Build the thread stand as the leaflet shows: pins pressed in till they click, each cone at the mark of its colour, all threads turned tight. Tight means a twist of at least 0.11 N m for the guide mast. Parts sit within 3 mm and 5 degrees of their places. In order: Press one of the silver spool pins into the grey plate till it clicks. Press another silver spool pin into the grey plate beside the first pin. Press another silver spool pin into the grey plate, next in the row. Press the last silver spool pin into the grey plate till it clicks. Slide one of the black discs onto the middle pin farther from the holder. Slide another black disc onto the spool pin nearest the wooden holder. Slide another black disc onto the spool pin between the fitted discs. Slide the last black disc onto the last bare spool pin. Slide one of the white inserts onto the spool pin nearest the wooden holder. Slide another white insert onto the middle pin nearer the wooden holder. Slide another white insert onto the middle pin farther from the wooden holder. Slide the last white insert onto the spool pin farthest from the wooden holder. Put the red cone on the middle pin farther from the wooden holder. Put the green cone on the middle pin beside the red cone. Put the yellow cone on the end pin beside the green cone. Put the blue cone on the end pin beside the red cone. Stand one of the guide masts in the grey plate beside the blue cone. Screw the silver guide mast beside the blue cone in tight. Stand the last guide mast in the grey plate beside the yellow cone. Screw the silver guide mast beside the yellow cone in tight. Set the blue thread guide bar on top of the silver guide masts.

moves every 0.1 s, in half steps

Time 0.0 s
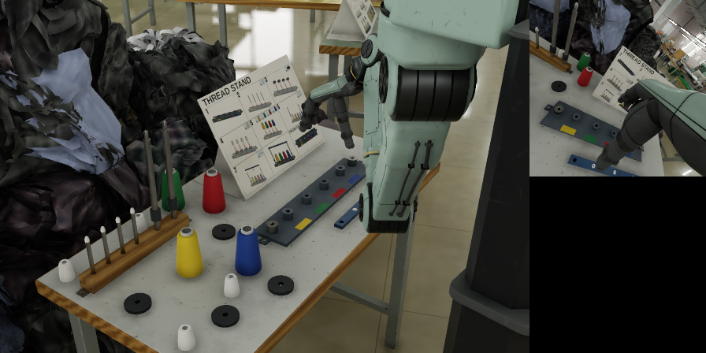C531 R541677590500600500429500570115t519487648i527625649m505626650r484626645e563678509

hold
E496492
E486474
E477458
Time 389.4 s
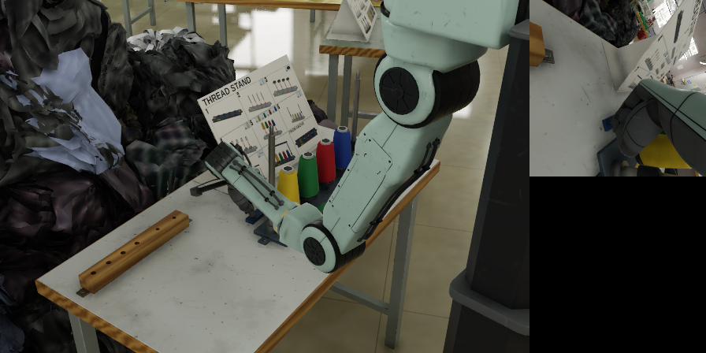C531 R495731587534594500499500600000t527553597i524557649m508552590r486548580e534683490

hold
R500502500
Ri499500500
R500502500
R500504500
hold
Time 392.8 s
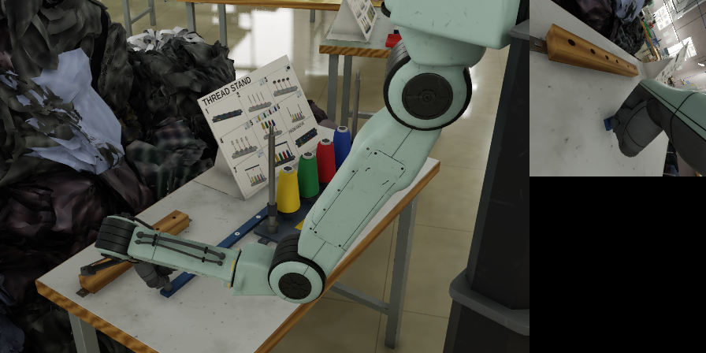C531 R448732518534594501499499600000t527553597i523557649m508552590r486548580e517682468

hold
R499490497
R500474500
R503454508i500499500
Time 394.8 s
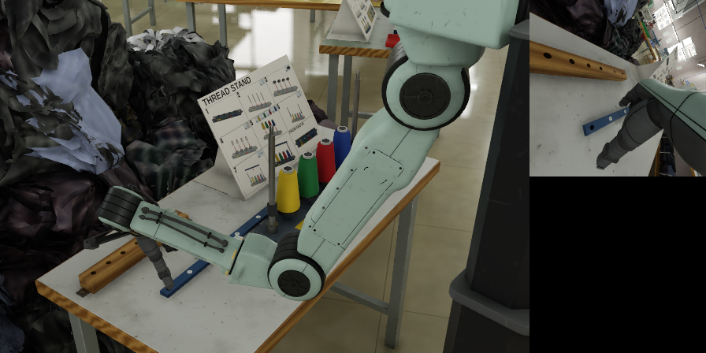C531 R451719522534594500499500600079t520488648i520620650m508552590r486548580e517682470

hold
hold
Rt500499500
hold
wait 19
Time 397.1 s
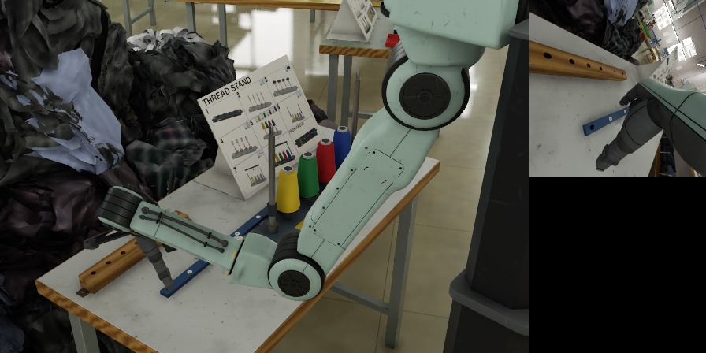C531 R451719522534594500499500600081t519487647i520622650m508552590r486548580e517682470

R508504511499496502500t500506501i500498500
R518508524498490504500t500510501i500494500
R529512536497482507500t500512501i500492500
R535514543496474509500t500511500i500492499
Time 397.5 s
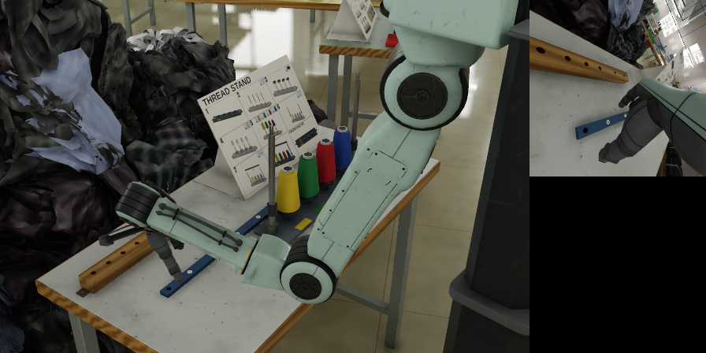C531 R455721528531595502488502599065t520499649i520613650m508552590r486548580e523684470

R539514545495470511500t500510500i500492500
R535512543495468511500t500510500i500491500
R532510540495468511500t500509497i500490495
R530508539494470513500t500510490i500489489
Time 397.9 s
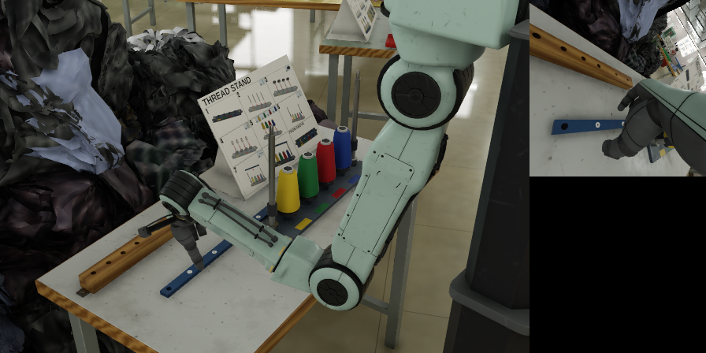C531 R462724537522597503465505593045t520512647i520599647m508552590r486548580e536688470

R530508539494470513500t501511484i501490485
R532506540495468511500t501507486i502491486
R532506540495468511500t502506489i502492491
R530504540496468514500t501507495i501497496
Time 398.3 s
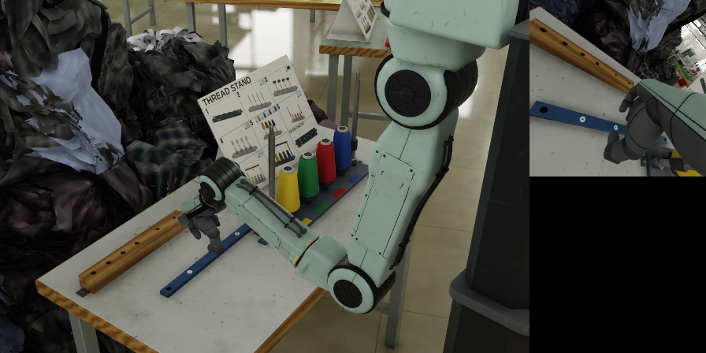C531 R468725546513599503442505582028t522523630i522587631m508552590r486548580e545690470

R531506541494470513500t501505497i501497499
R534504545495470511500i500498500
R537506548495470511500
R537508548497472512500i499500500
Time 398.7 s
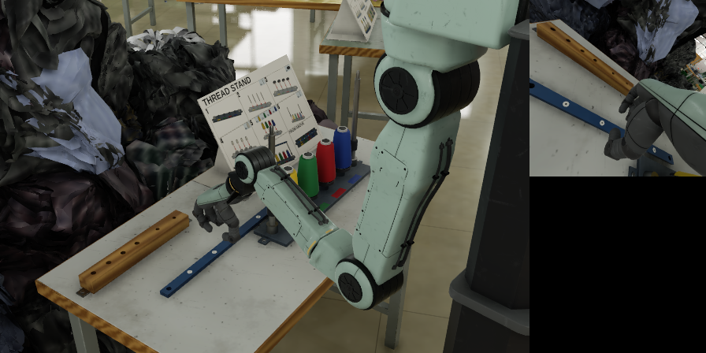C531 R476726556504600501425502566023t522527628i522585630m508552590r486548580e549690472

R529512538496480509500t500502500i500498500m500500499r500500499
R517514526497488505500t500500501i500499500m500501500r501500500
R507510512499494502500t500501500i500498500m500500499
Ri500501500m500500501
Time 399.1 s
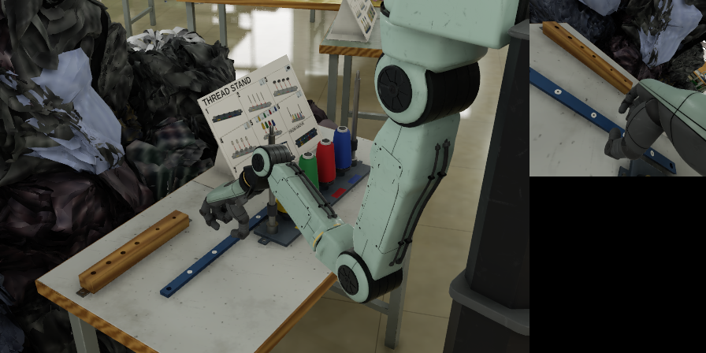C531 R479729561500600499419500559021t522528629i523583630m508553589r487548580e549690475

hold
hold
R501512498r499500500
R503526499m500500499
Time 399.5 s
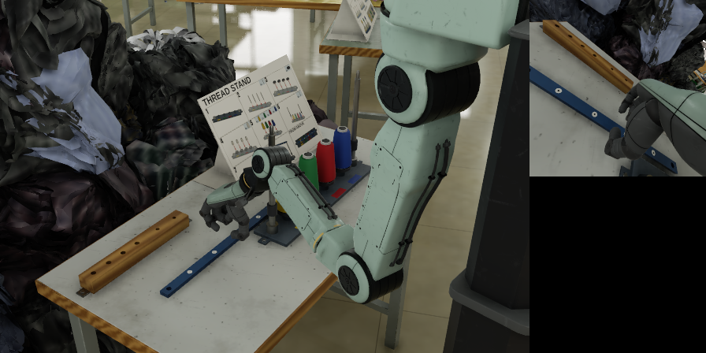C531 R479730560500600499419501559021t522528628i523585630m508552590r487548580e550690475

R503538499
R500540500
R500532500
R500518500
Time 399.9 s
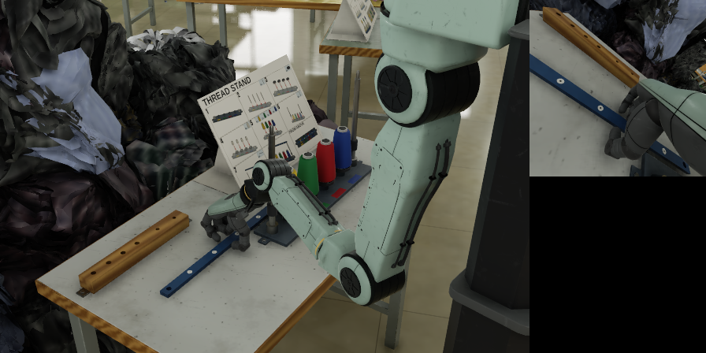C531 R479738560500600499419501559021t522528628i523585630m508552589r486548580e550690474

R500508500
hold
hold
Rt500503500i500497500
Rt500504500i501496500
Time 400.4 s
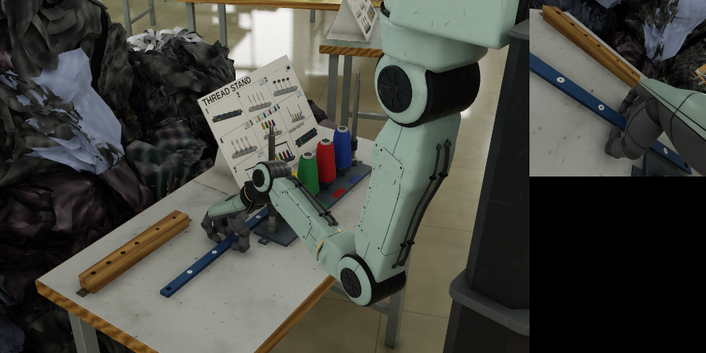C531 R479738560500600499419500559019t522530628i523583630m508552589r486548580e550690474

Ri501496500
Rt500503501i501496501
Ri500496501
Rt500502500i500496500
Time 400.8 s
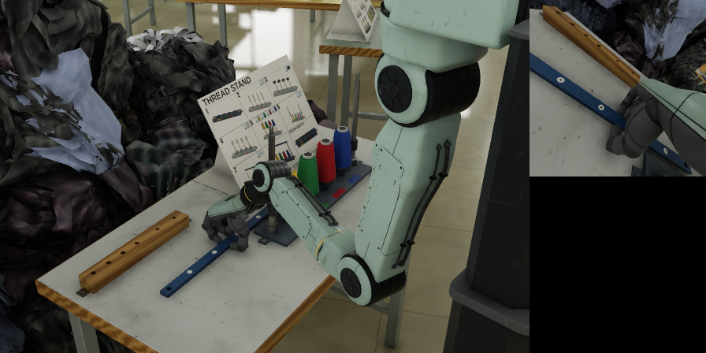C531 R479738560500600499419500559013t523533629i524578631m508552589r486548580e550690474

Rt500503500i500495500
Ri501495500
Rt500503500i500501500
Rt500500499i500499499
Rt500502498i500496498m500500498r500501498
Rt500505497i501493497m500500496r500500496
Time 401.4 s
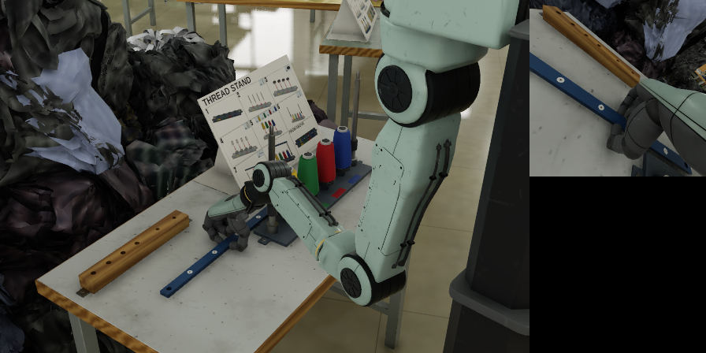C531 R479738560500600499419501559010t522535628i524576630m508552589r486548579e550690474

R500496500i501493498
R500488500t500506498i501493498m500500496r500500496
R500478500m500500496r500500497
R500470500t501507498i502492497m500500496r500500497
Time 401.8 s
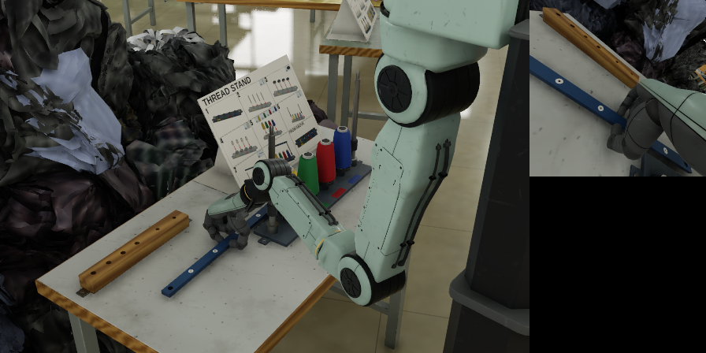C531 R479736560500600499419501559008t522536628i524574631m508552583r486549574e550690474

R500466500i501492497m500500496r500501497
R499472502t501508497m500500496r500501497
R499482502
Rm500501497r500501497
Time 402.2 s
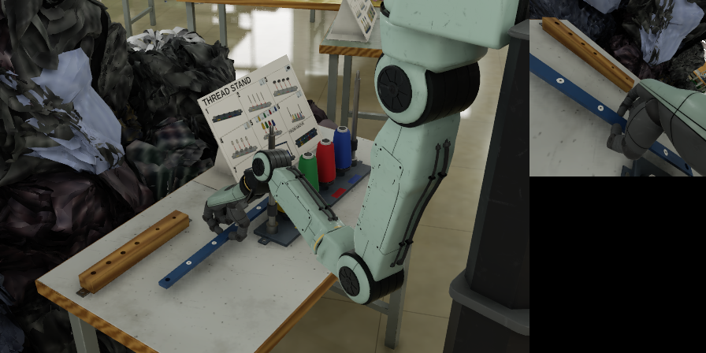C531 R479731561500600500419500559008t523536629i524574631m508553578r486549571e550690475

hold
hold
R500486500m500501499r500502498
R500472500
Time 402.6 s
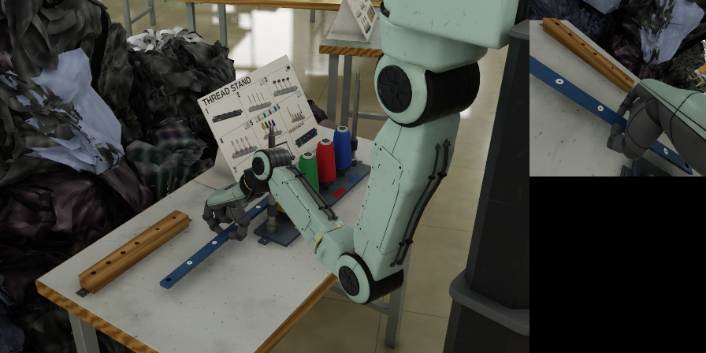C531 R479730561500600499419501559009t522536629i524574631m508554576r486551568e550690475

R500456500
R501444498
R500428500
R499416502
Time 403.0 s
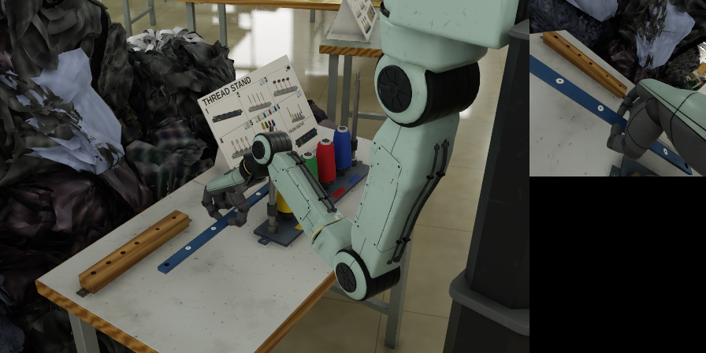C531 R479718560500600500419500559009t522536629i524574631m508554576r486552567e548689477

R499412502
R499412502
R500410509
R502408519
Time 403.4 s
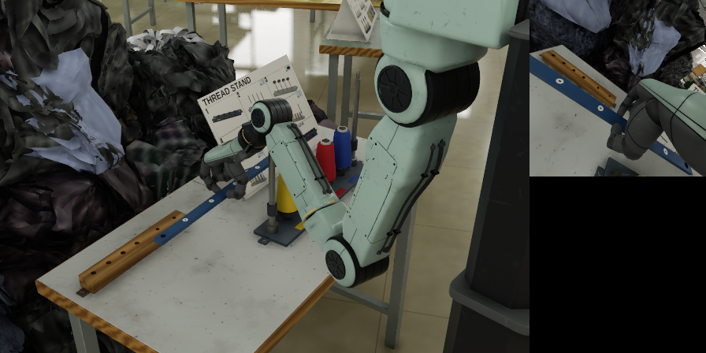C531 R479699561500600500419500559009t522536629i524574631m508554576r486552567e544687485

R508414535
R514420551
R521430563
R527438568500500500500
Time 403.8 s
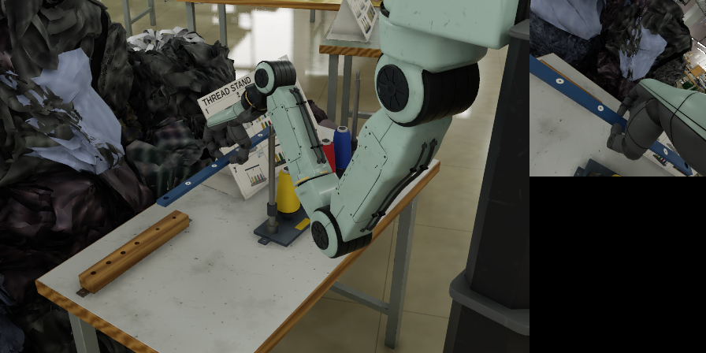C531 R482682571500600500419500559009t522536629i524574631m508554576r486552567e539680500

R534444569
R540448570
R547454569502502501500
R553458569
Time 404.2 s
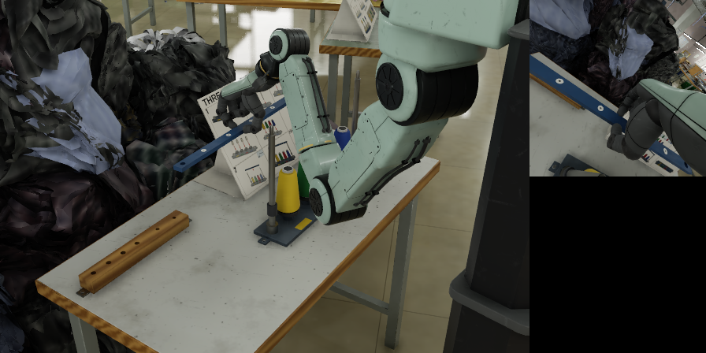C531 R490671587500600500420500559009t522536629i524574631m508554576r486552567e539672514

R560462566
R564464561
R569468555501500503500
R574470550
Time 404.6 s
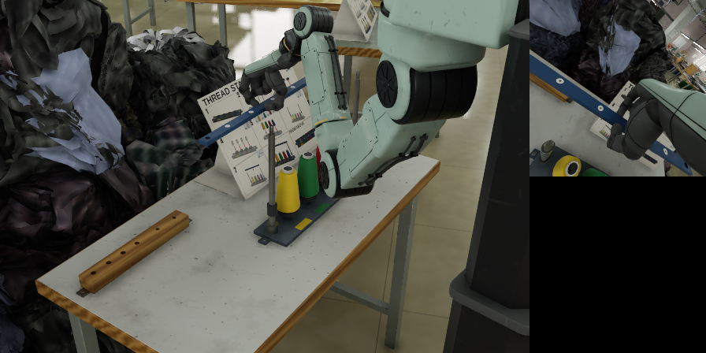C531 R502664599499600500420499560009t523536629i524574631m508554576r486552567e546665526

R578474546
R582476541500502500500
R587482532
R586486525
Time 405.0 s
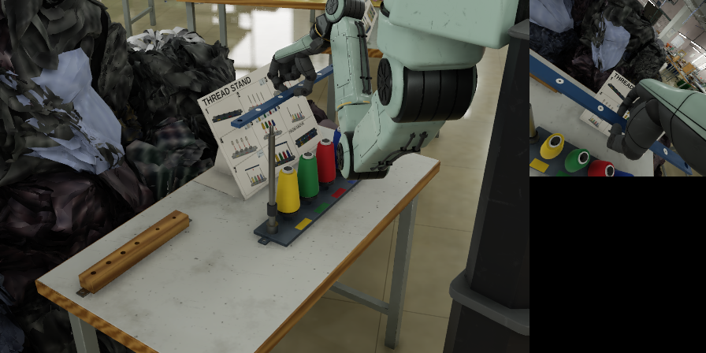C531 R522659610498600500420499560009t523536629i524574631m508554576r486552567e555660532

R576492518
R562498509
R542506504
R524510500t501507498i502492496
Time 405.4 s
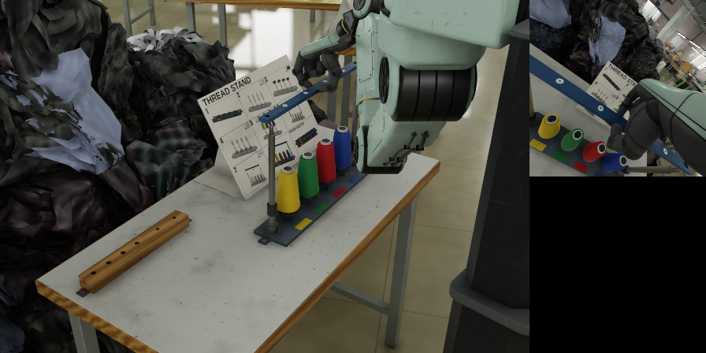C531 R536659613498600500420498560009t522536629i524574631m508554576r486552567e563658534

R509506500
R503500499
hold
hold
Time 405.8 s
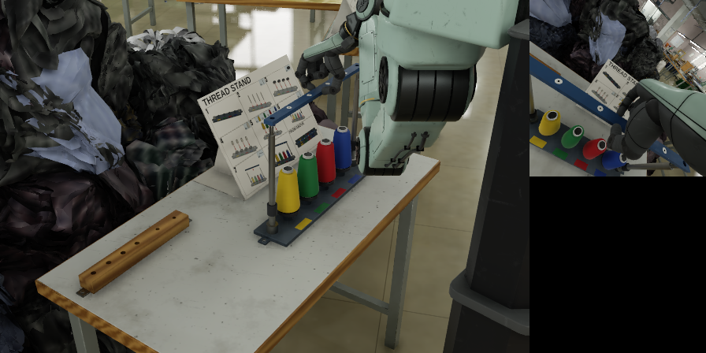C531 R538660613498600500420498560009t523536629i524574631m508554576r486552567e563659533

R500506500501502498500
R500514500
R501516498501502498500
R501516498
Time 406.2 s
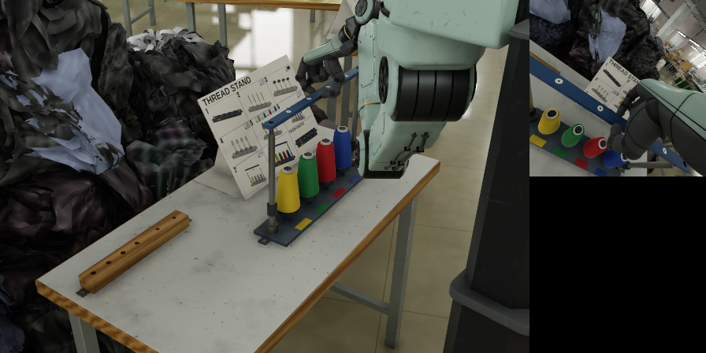C531 R538662613499600500421499561009t523536629i524574631m508554576r486552567e563660532

R498514499
R500514500
R501514498
R501514498
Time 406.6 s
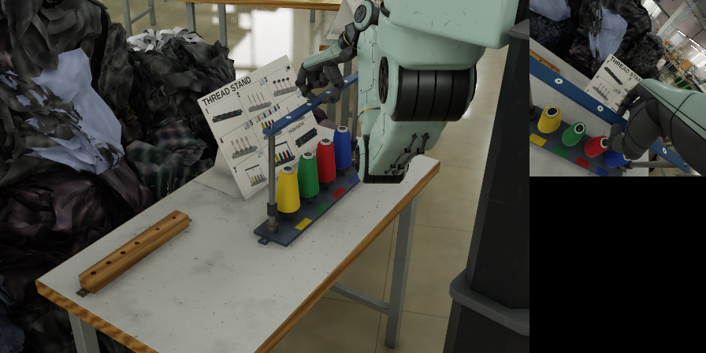C531 R538666613499600500421499561009t523536629i524574631m508554576r486552567e563662530

hold
hold
R500502500t501505498i501494497
R500500500t500502499i500498499
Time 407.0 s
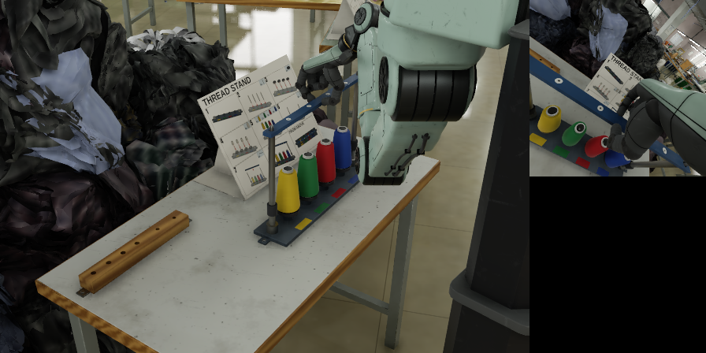C531 R538667613499600501421499561009t523536629i525574631m508554576r486552567e563663530

R500496500t500499500i500501500
R500492500
R500482500t500499500i500501500
R500470500t500499500
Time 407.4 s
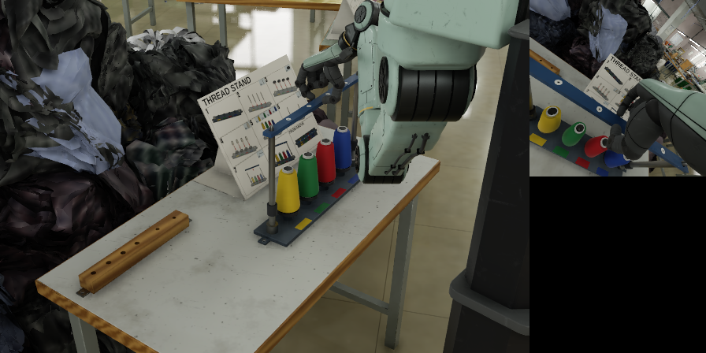C531 R538665613499600501421499561011t523535629i524575631m508554576r486552567e563662531

R498450504t500497500i499505500m500499504r500498504
R497432512t500494500i499507500m500498508r500499506
R496426522t499491499i498510499m500498509r500499506
R495432529t498490502i498510499m500499508r500499507
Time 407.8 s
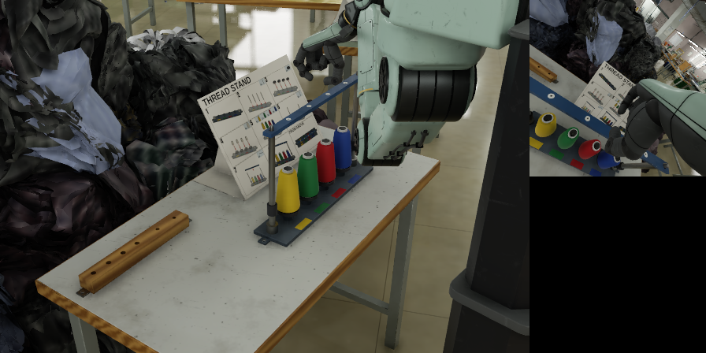C531 R537652615500600501421499561020t523528629i523583631m508552583r486551573e563654538

R496448527i499508500m500500505
R496468518t499497501m500501503r500498505
R498484510t500500499m500501502
R499494502500500500500
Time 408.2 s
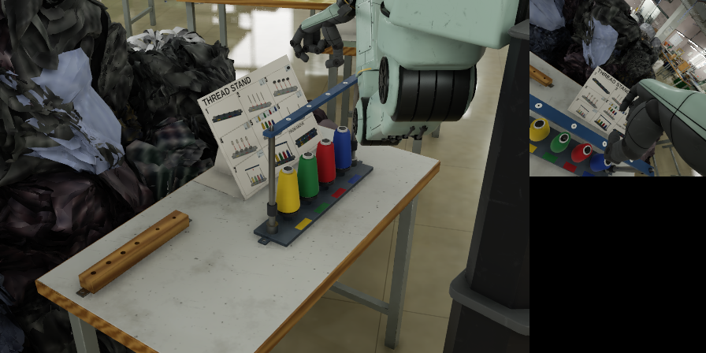C531 R537644620499600500421499561031t521522630i522590631m508553589r486548579e562646543

Rm500500501
hold
hold
hold
